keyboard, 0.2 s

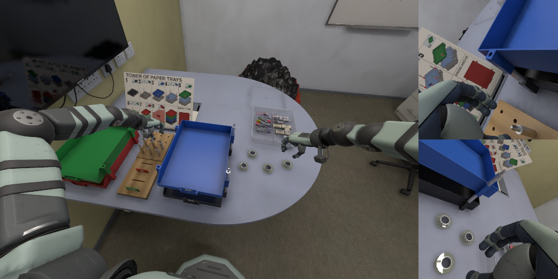R 314 504 379, 0 100 -1, -61 1 79, 29, tips 13 18 104, 20 60 106, 6 60 105, -9 34 55. L -249 569 533, 0 100 1, -50 1 -86, 36, tips 12 -15 104, 20 -63 105, 5 -64 105, -9 -34 55. Base. Camera 707, 0 75 66, 100 0 0

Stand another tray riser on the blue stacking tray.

L> a2 f13 w1
